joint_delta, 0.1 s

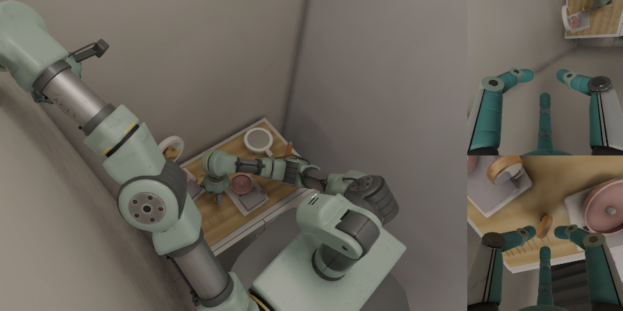R joints 40 14 -47 96 94 -141 -104, 479 -78 101, 4 3 -100, -86 -51 -5, 31, tips 0 -24 147, 21 12 146, -20 12 146. L joints 142 -10 124 24 -65 -134 61, 584 155 772, 41 -20 -89, -89 -30 -34, 40, tips 0 28 147, 24 -14 146, -24 -14 147. Torso joints 494. Base. Camera 36 236 1265, 38 -35 -86, -69 -72 -2

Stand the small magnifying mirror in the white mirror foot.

R488497506499475512487501t500500500i500500500m500500500 L500500500500500500500501i500500500m500500500 B500500500
